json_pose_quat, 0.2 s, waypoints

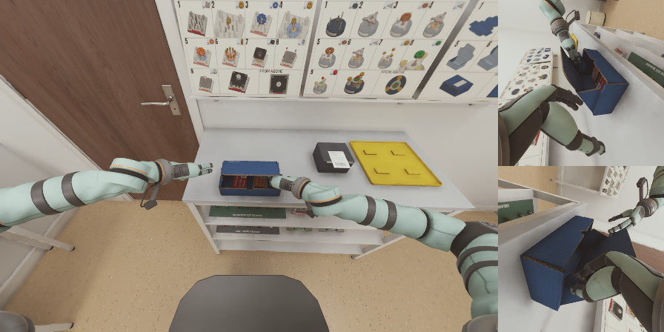R 474 -97 81, 86 -1 -51, 6 99 8, 0, tips 13 35 104, 18 45 105, 4 44 105. L 456 169 123, 64 1 -77, -16 98 -12, 68, tips 13 0 105, 18 -80 106, 4 -80 106. Base. Head 0 45. Camera 117 0 548, 65 0 -76, 0 -100 0
{"right": {"position": [0.474, -0.097, 0.081], "rotation": [0.493, 0.048, 0.868, 0.021], "gripper": 0.000, "thumb": [0.013, 0.035, 0.104], "index": [0.018, 0.045, 0.105], "middle": [0.004, 0.044, 0.105]}, "left": {"position": [0.456, 0.169, 0.123], "rotation": [0.341, -0.096, 0.935, -0.029], "gripper": 0.068, "thumb": [0.013, 0.000, 0.105], "index": [0.018, -0.080, 0.106], "middle": [0.004, -0.080, 0.106]}, "base": [0.000, 0.000, 0.000], "head": [0.001, 0.780]}

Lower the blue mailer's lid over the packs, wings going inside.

{"right": {"position": [0.475, -0.097, 0.079], "rotation": [0.492, 0.048, 0.869, 0.020], "thumb": [0.016, 0.061, 0.090], "index": [0.016, 0.027, 0.096], "middle": [0.004, 0.037, 0.102]}, "left": {"position": [0.469, 0.175, 0.134], "rotation": [0.277, -0.140, 0.950, -0.035], "gripper": 0.081, "thumb": [0.013, 0.010, 0.104], "index": [0.018, -0.089, 0.104], "middle": [0.004, -0.090, 0.105]}}
